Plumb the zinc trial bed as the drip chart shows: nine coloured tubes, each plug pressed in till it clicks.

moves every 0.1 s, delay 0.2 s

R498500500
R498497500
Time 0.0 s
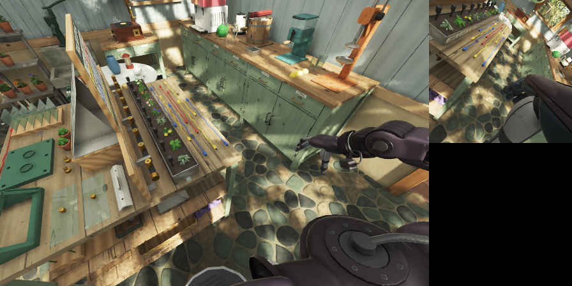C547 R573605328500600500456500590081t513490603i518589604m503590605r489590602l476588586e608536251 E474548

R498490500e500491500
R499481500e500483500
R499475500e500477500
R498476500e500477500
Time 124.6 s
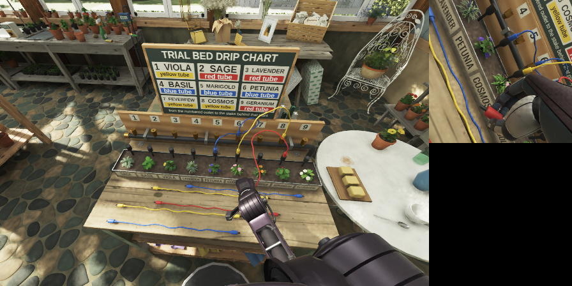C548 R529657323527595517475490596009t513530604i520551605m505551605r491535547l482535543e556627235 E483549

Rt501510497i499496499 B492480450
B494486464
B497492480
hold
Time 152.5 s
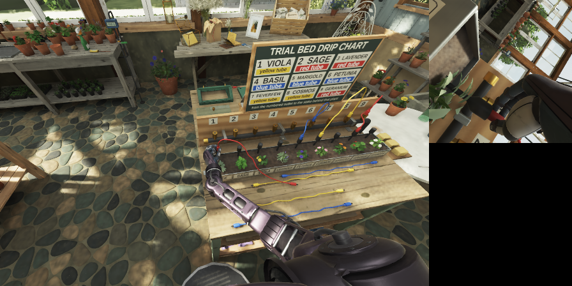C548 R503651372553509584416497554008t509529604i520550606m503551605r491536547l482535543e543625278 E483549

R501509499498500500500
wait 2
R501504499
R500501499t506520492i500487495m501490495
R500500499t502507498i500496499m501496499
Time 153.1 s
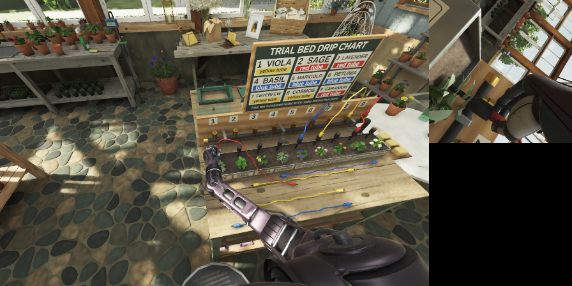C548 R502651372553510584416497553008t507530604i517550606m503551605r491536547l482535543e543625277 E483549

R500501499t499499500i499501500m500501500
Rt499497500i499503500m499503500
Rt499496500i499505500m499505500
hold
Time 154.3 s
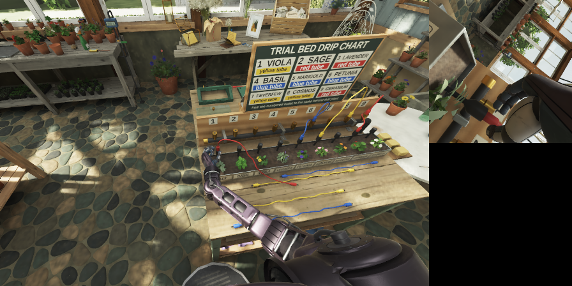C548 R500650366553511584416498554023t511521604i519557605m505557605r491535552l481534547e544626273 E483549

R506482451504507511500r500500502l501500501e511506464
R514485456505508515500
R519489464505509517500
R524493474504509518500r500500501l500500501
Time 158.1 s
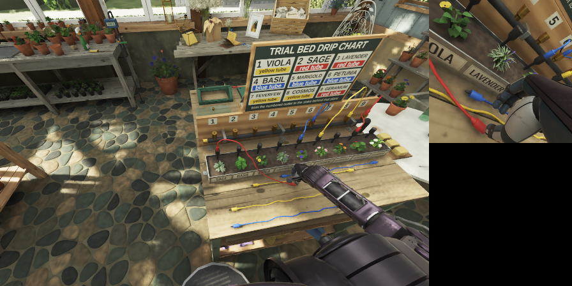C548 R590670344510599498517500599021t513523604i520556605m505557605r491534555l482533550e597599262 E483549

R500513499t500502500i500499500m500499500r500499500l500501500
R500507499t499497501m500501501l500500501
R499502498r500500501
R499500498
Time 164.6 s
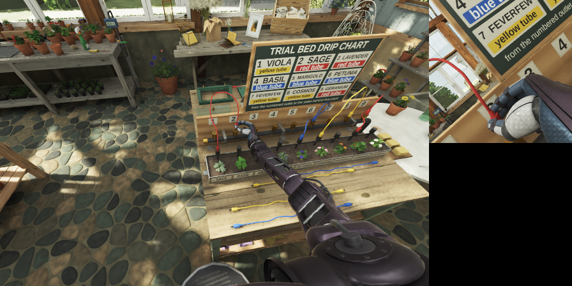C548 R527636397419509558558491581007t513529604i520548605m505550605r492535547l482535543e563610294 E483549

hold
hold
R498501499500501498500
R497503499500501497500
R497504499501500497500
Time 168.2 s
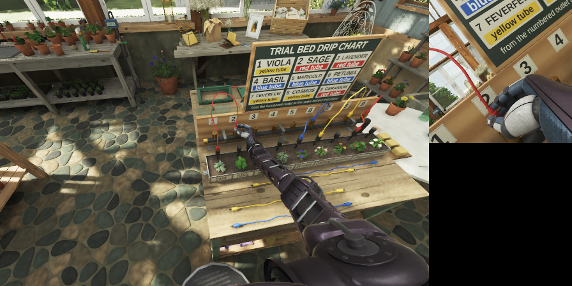C548 R526642397420511559558488581007t516532604i521551606m506552607r492536547l482535543e558610297 E483549

Rt500496500i500505500m500505500
Rt498494500i499504499m499503499r500498502l501498502
Rt497495500m499501499r500499503l501498503
Rt497497500i499500499r500498505l500499505
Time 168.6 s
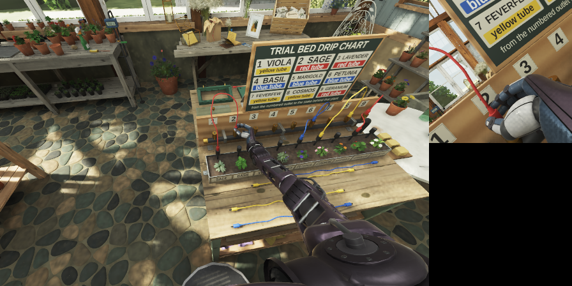C548 R526642397420512559558488581013t517529604i522555606m506555607r492536547l482535543e559610295 E483549

R501498498t498497500i499501500m500501499r500499504
R506496493r500500503l500500503
R513494486m500501500r500500502
R518492476499500499500r500500502
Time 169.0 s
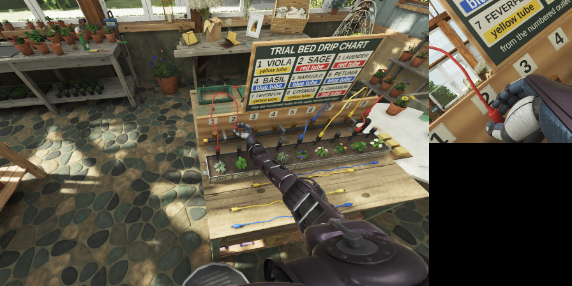C548 R526642396420512559558489581020t514524604i520557605m505556605r492534552l482533548e559610295 E483549

R519490467499499498500l500500501
R517489457499498496500
R515490451499497495500i500499500
R513492447499496493500
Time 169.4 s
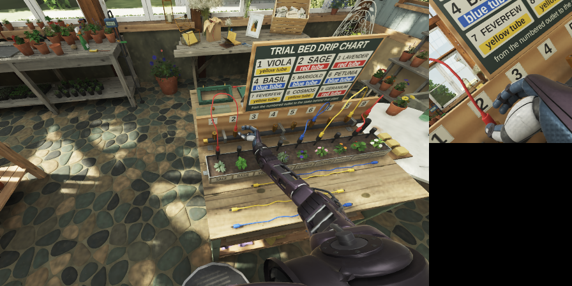C548 R533639388420514558557489581022t513522604i520558605m505557605r492534555l482533549e569612285 E483549

R511494445498495490500
R509497446497494487500
R509500449495493485500
R508502457495492484500
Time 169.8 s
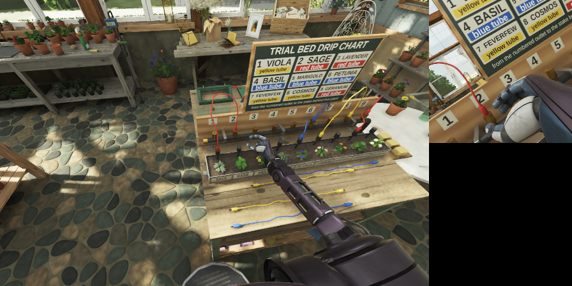C548 R539637369419523554552486584022t513522604i520557605m505557605r492534555l482533550e580615264 E483549

R507504466495492483500
R506505473495492483500
R505506478495492482500
R505506483494492482500
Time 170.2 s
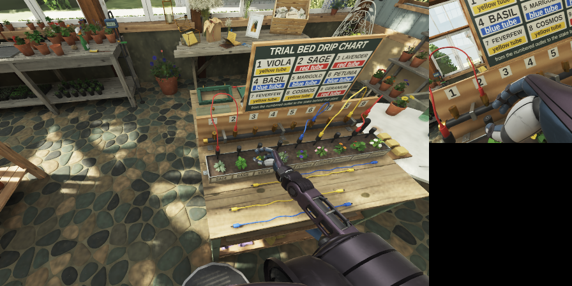C548 R543638351422544544540481590022t513522604i520557605m505557605r492534555l482533550e588611249 E483549

R505506487494492483500e519479504
R505505491494492483500
R504506494495492482500
R504506497495492482500
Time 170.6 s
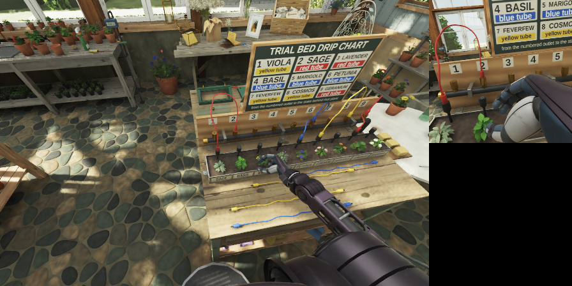C548 R546641343431565532526480595022t513522604i520557605m505557605r492534555l482533550e594604246 E483549

R503507498494492482500
R503508500494492483500
R503510502494492483500
R503511504494492482500
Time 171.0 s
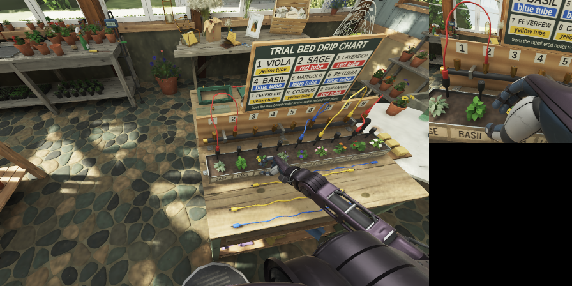C548 R548643341444580522512482598022t513522604i520557605m505557605r492534555l482533550e599598251 E483549

R503513504495492482500
R503518504495493482500
R502523503495493483500
R501529503495493485500
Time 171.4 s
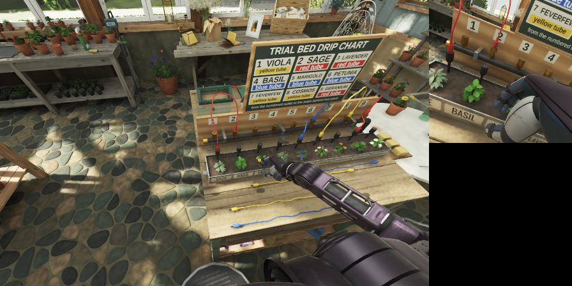C548 R550649341466594508496490599022t513522604i520557605m505557605r492534555l482533550e601594259 E483549

R500532502496494488500
R499529501497497492500
R498522500499499495500
R499511500
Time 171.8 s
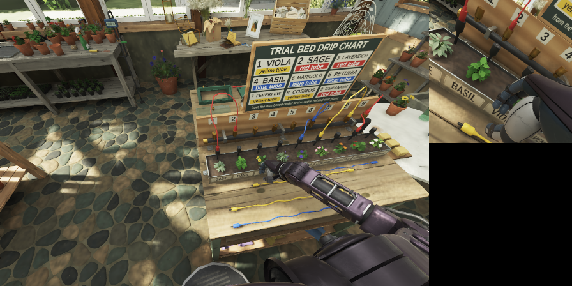C548 R552660342485599500486498599022t513522604i520557605m505557605r492534555l482533550e597597266 E483549

R499504499
R499500499500500500500
hold
hold
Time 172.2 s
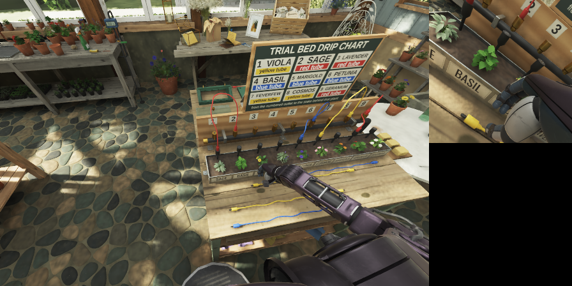C548 R552666342490599499485500599022t513522604i520557605m505557605r492534555l482533550e595601266 E483549

R496509499500499500500t499501500i500499500m500498500
R493518498t500506499i500496499m500496499r500500499l501500499
R491524498500499500500t500501500i500499500m500498499r500500501l501500500
R493525499t500507499i500496500m500496499r500500499l500500499
R495522499t500500501i500500501m500499500r500500501l500500501
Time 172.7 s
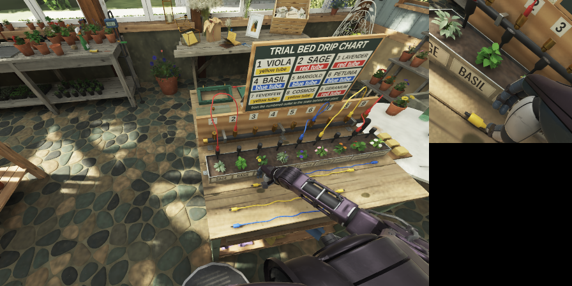C548 R551669342490599498484500599019t513524604i520555605m505555605r492534555l482533550e593603266 E483549

R497517499t500497501i500501500m500501501
R497513499
R498510499
Rm500501500
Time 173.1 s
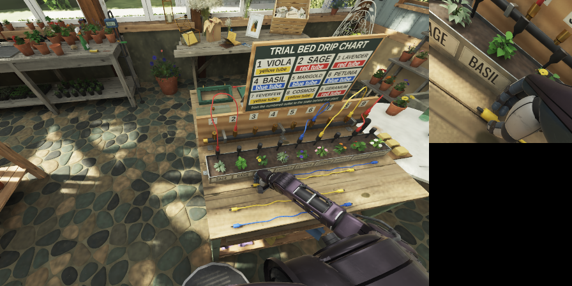C548 R549678342490599498483500599015t513526604i520554605m505553605r492534555l482533550e588608266 E483549

R499501500
hold
Rt500505500i500496500m500496500
hold
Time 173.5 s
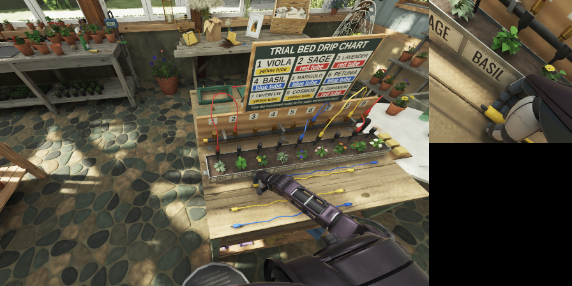C548 R549680342490599498483500599019t513523604i520555605m505555605r492534556l482533550e587609266 E483549

Rt500505500i500495500m500496500
Ri500495500m500496500
Rt500503499i500499500m500499500
Rt500510497i499497499m500497499r500500498l500500498
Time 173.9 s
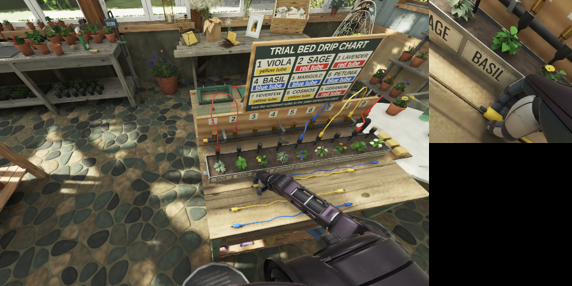C548 R549680342490599498483500599012t513527605i520551606m505552605r492534556l482533550e587609266 E483549

Rt501516494i499494497m500495497
Rt502517494i499493497m500493497r500500497
Ri499492497m499492497l501500498
Rr500500498
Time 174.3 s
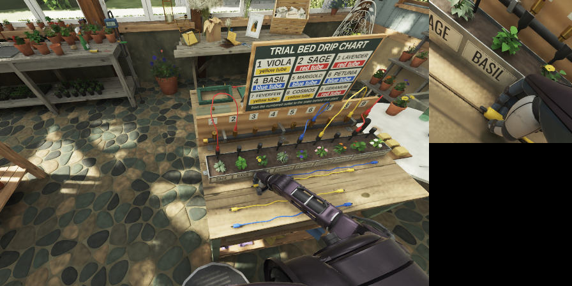C548 R549680342490599498483500599010t513529604i520551605m506551605r492534554l482533549e587609266 E483549

Rr500500498l501500498
Rr500500498l500500498
hold
R500499499r499500498l500500498
R500493496500499500500
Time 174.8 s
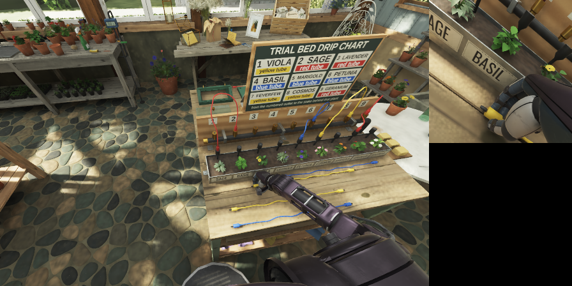C548 R549680342490599498483500599009t513529604i520551605m505551605r492534551l483533546e587609266 E483549

R500484493501497499500r500501498l500501498
R501477487503495497500
R502473480504492494500
R503472474505490492500
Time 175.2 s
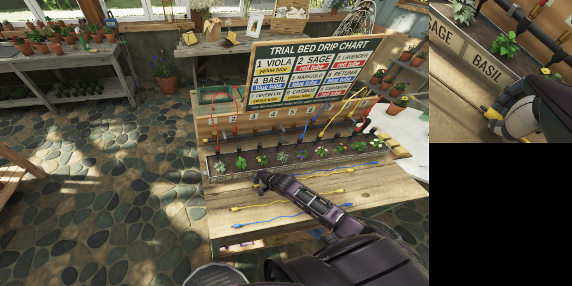C548 R549678340490599498482500598009t513529604i520551605m505551605r492534549l482534544e589607265 E483549

R503471471507487491500r499501499l500501499
R502472471508486491500
R501473472509485490500
R501476476510485489500
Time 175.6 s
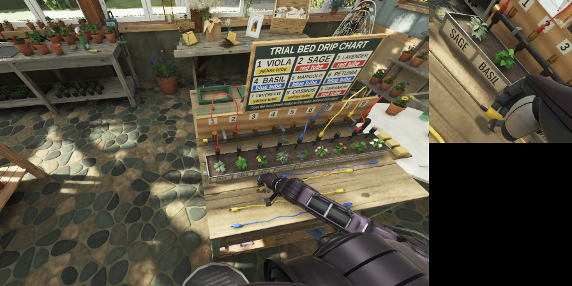C548 R551665330501600507466494594009t513529604i520551605m505551605r492535548l482535543e597600258 E483549

R501479480510486489500
R501481483511486489500
R501483486511487489500
R501485490512487489500
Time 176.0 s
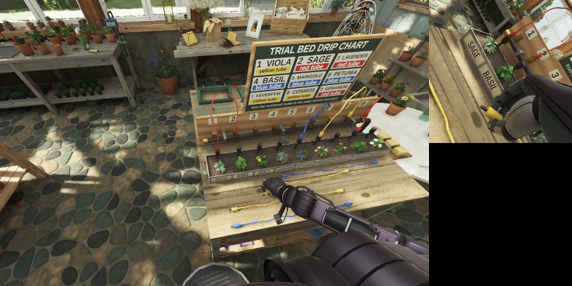C548 R552657322511597520450489586009t513529604i520551605m505551605r491535547l482535543e604591251 E483549

R500486494513488489500
R499487497513489489500
R498487499514490489500
R498488503514491489500
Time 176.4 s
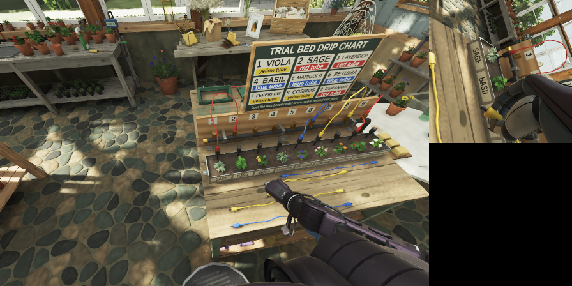C548 R553649318521589541432484571009t513529604i520551605m505551605r491535547l482535543e606587244 E483549

R498489507515492489500
R497491512515492488500
R496492517516494488500e492514498
R494492523516495488500e490518505
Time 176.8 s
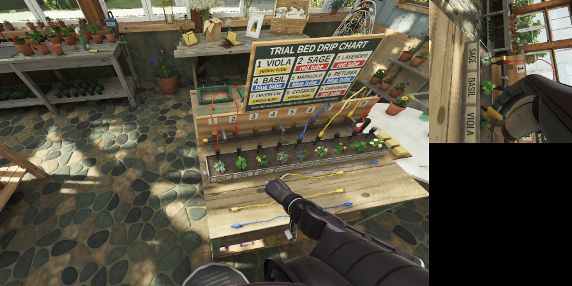C548 R553645320527577558422482560009t513529604i520551605m505551605r491535547l482535543e604589239 E483549

R493492529516496487500e487522509
R492494536515498486500
R492495542515499487500
R491496549515501486500
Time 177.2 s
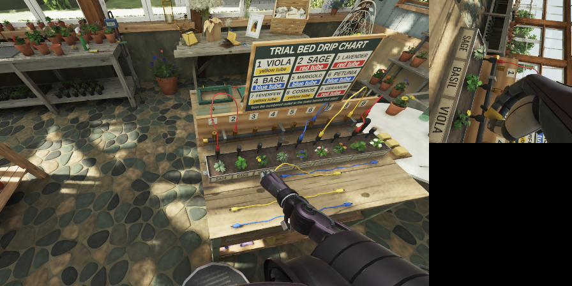C548 R552641331534555576414485549009t513529604i520551605m505551605r491535547l482535543e600596240 E483549

R492497554514502486500
R494499557513503486500t501515495i498491497m500492496r500501500
R497501557512504487500
R503504555509504488500
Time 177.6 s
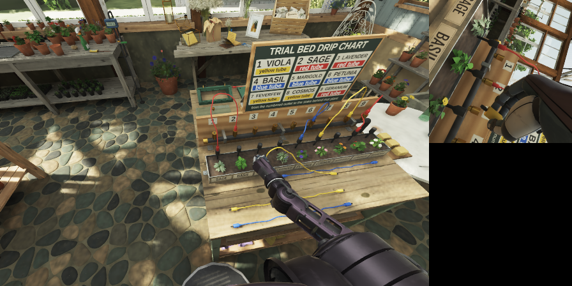C548 R549639351544531584413492549009t513529604i520551605m505551605r491535547l482535543e591608250 E483549

R508507550506504491500e471514533
R512509544504502494500e475510529
R512511536502501497500e475509522
R509512523501501499500e478508514
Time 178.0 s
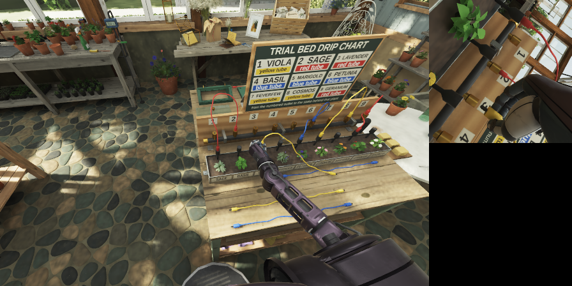C548 R551640372552513584415499553009t513528604i520550605m505550604r491536547l482535543e578617263 E483549

R504512511
R501508503
R500503500
hold
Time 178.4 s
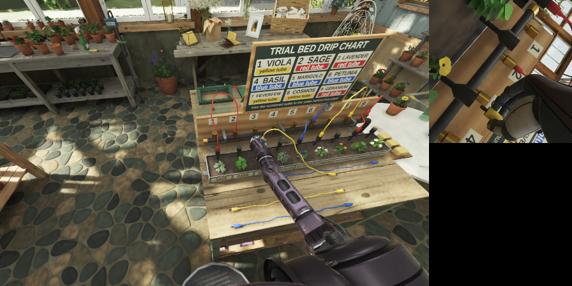C548 R554644381553511584415499553009t513528604i520550605m505550604r491536547l482535543e569620269 E483549

hold
hold
R498501499498499499500
R498503499497499497500
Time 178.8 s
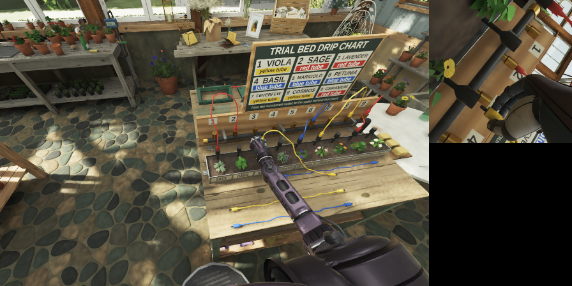C548 R554645381553511584415499553009t513528604i520550605m505550604r491536547l482535543e568621270 E483549

R498504499497499497500
R499505499
R499505500
R499504500
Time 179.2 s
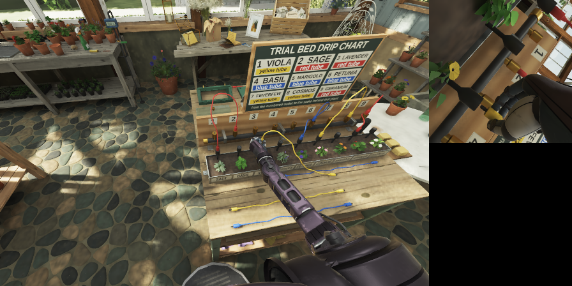C548 R554646381552512584415504552009t513528604i520550605m505550604r491536547l482535543e570619270 E483549

R499504499
R499504499
R499504499
hold
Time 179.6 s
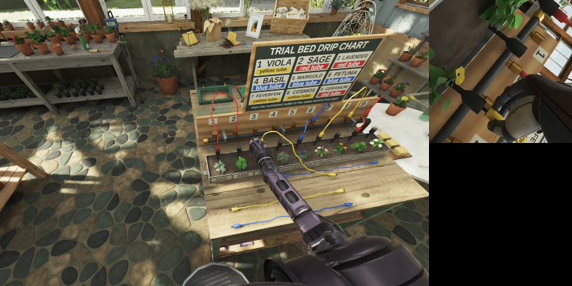C548 R554648381552512584415503552009t513528604i520550605m505550604r491536547l482535543e568620271 E483549

hold
R500504499t503519493i498490497
R500506499t503525489i498488495m500489495
R501507499i498487495
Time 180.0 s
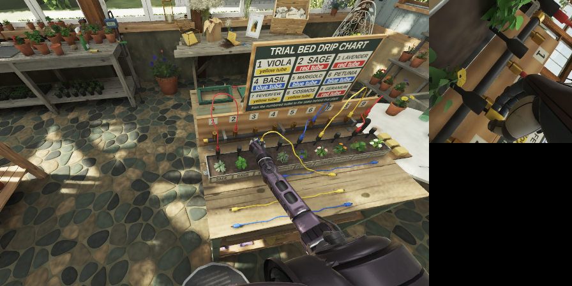C548 R554648381552512584415503552009t512528604i520550605m505550604r491536547l482535543e567621270 E483549

R501508498t504525489
R501509498
R502510498t505525489m498488494e497502499
R502511499t506525489i499486494
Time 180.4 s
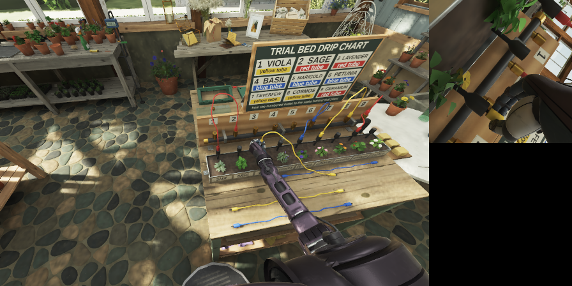C548 R555649381552512584415503552008t511529604i519550605m506550605r491536547l482535543e566621271 E483549

R502513498
R501511499
R501512498
Rt506525489i498487495m501488495
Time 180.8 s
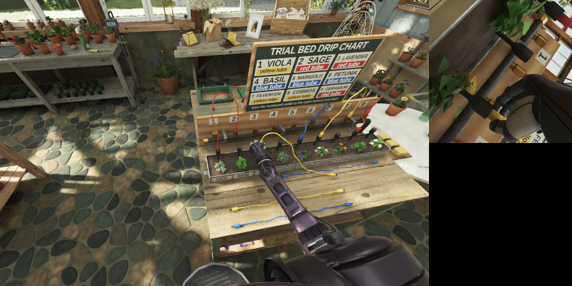C548 R555651381552511585415503552008t510529604i519551605m504550605r491536547l482535543e566622271 E483549

hold
hold
hold
R501505499
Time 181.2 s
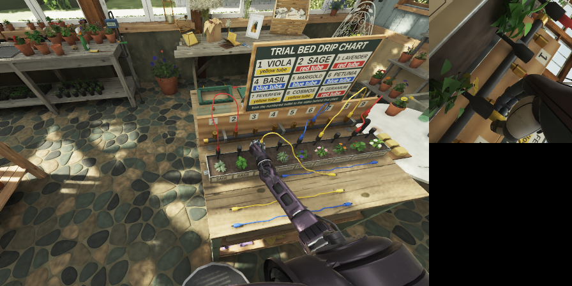C548 R555651381552511585415502552008t508530604i518551605m506551605r491536547l482535543e567621272 E483549

R500501499t505519493i500490497m499491496e496504495
R500500499t501507498i500496499m499497499e497503496
R500501499t499499500i499501500m500501500e499501498
Rt499497500i499503500m500503500
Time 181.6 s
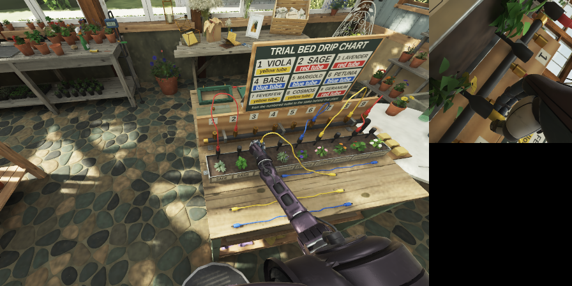C548 R555651381552512584415503552009t509529604i519551606m506551605r491536547l482535543e566622271 E483549

Rt500496500i500503500m500503500
Rt500497500
hold
Ri500501500
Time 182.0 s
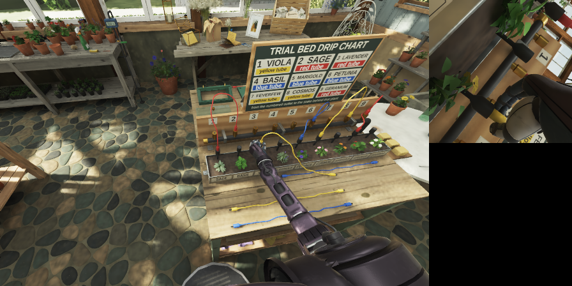C548 R554651380552513584415503552016t508526604i518554606m506555605r491536547l482535543e565622270 E483549

R498500498t501497500i500504500m500502500r500500501l500500501
R494497491t502497500i501505499r500498503l500499503
R491492481500501500500t503497500i502504499r500497504l501498505
R490486470500502501500i502500500r500499505l500499503
R492483461498503503500t502499501i501498501m499500500
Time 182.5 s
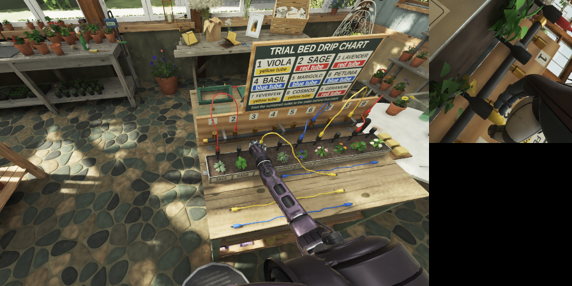C548 R553651378552513584415503552022t510523604i518559605m506557605r491535549l482534545e565622268 E483549

R496482453496505507500r500501503l500500501
R500483450494507511500t501500500r500500502
R502487453494509513500l500500501
R504491458493511515500l500500501e514492472
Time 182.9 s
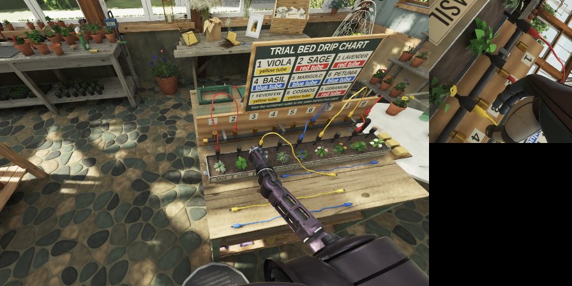C548 R551645362556520581418500557023t512521605i520557606m505557605r491535554l482533547e574620258 E483549

R505495465493512515500l500500501
R505498471492512515500r500500501
R503501478493510514500l501500501
R502501483495509511500
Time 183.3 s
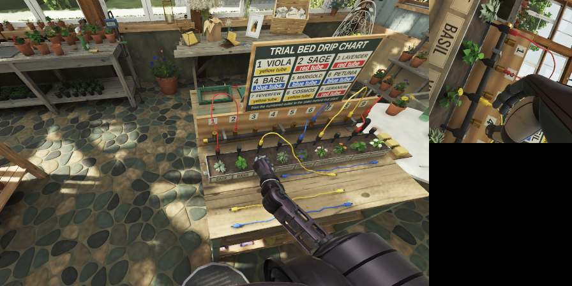C548 R553642346560539569427491568023t512521604i520557606m505557605r491534555l481533549e581617246 E483549

R501502488496507508500
R501502492497505505500
R500501496499502503500l500499501
hold
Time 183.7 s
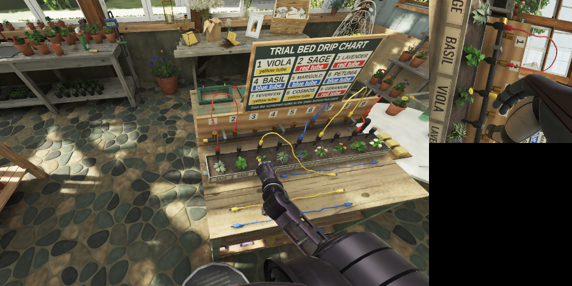C548 R554643339561553559437487576023t512521604i520557606m505557605r492534556l482533549e580617241 E483549

R499500500500500500500
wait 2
B500498500
B499492500
B497482500
